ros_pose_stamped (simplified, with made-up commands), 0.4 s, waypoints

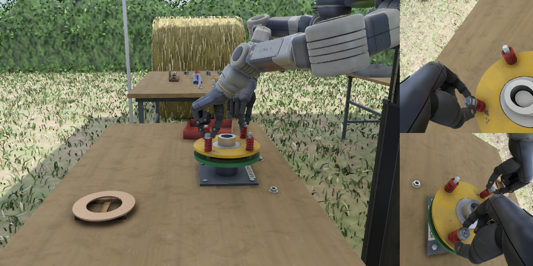R 383 -59 150, 0 -1 -100, 52 85 -1, 15, tips 15 26 125, 15 68 126, 6 44 74, -10 40 66, -21 39 59. L 503 61 153, 0 -1 -100, -90 44 -1, 4, tips 14 -33 124, 16 -61 125, 7 -44 66, -10 -42 58, -22 -41 53. Base. Camera 551 992 424, -2 -96 -28, -100 3 -1
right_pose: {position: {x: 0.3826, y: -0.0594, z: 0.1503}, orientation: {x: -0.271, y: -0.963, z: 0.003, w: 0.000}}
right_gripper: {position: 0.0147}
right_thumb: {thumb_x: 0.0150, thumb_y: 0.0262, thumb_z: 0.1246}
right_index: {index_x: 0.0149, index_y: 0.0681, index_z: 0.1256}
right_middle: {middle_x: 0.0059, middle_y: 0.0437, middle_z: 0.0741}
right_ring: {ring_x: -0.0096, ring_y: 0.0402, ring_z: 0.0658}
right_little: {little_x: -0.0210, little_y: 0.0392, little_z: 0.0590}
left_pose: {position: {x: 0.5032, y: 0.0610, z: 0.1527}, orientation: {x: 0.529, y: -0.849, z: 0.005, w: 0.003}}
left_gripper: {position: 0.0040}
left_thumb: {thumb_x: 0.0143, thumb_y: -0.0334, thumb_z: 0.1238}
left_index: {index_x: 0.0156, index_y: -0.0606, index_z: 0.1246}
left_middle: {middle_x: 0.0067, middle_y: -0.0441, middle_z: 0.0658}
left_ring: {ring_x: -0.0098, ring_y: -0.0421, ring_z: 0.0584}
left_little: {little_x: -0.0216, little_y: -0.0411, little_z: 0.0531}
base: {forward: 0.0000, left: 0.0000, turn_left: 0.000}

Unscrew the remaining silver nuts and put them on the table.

right_pose: {position: {x: 0.3854, y: -0.0593, z: 0.1511}, orientation: {x: -0.572, y: -0.820, z: 0.001, w: 0.000}}
right_gripper: {position: 0.0139}
right_thumb: {thumb_x: 0.0151, thumb_y: 0.0254, thumb_z: 0.1246}
right_index: {index_x: 0.0149, index_y: 0.0671, index_z: 0.1256}
right_middle: {middle_x: 0.0057, middle_y: 0.0439, middle_z: 0.0743}
right_ring: {ring_x: -0.0097, ring_y: 0.0407, ring_z: 0.0653}
right_little: {little_x: -0.0210, little_y: 0.0392, little_z: 0.0600}
left_pose: {position: {x: 0.5038, y: 0.0598, z: 0.1512}, orientation: {x: 0.761, y: -0.648, z: -0.001, w: 0.004}}
left_gripper: {position: 0.0000}
left_thumb: {thumb_x: 0.0191, thumb_y: -0.0496, thumb_z: 0.1188}
left_index: {index_x: 0.0176, index_y: -0.0466, index_z: 0.1196}
left_middle: {middle_x: 0.0068, middle_y: -0.0450, middle_z: 0.0627}
left_ring: {ring_x: -0.0098, ring_y: -0.0431, ring_z: 0.0564}
left_little: {little_x: -0.0214, little_y: -0.0413, little_z: 0.0521}
base: {forward: 0.0000, left: 0.0001, turn_left: 0.000}
